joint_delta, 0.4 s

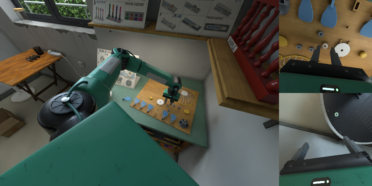R joints -52 10 -5 78 8 -26 44, -81 -305 435, 0 1 -100, 64 77 1, 110. L joints 79 41 -106 93 -100 68 -105, 591 228 830, 0 0 -100, -34 94 0, 31. Torso joints 684. Base. Head 46 49. Camera 107 57 1473, 46 47 -75, 72 -70 0

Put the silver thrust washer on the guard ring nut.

L497499499498498497500500 B500500500 E499500
